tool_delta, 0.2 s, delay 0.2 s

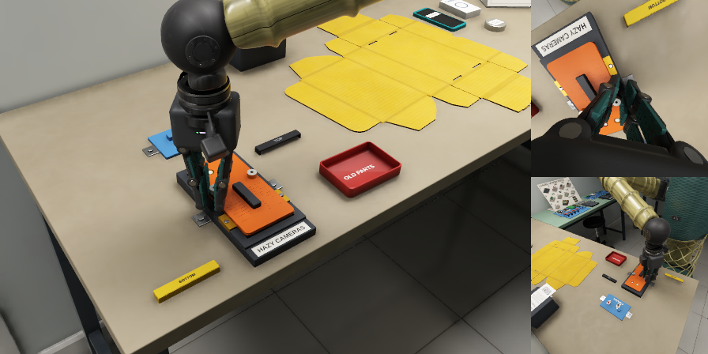R -70 486 553, 0 100 1, -100 0 8, 13. Base. Camera 536, 1 64 77, 100 -1 0

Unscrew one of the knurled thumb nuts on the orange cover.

R497492500499500436495 B500500500
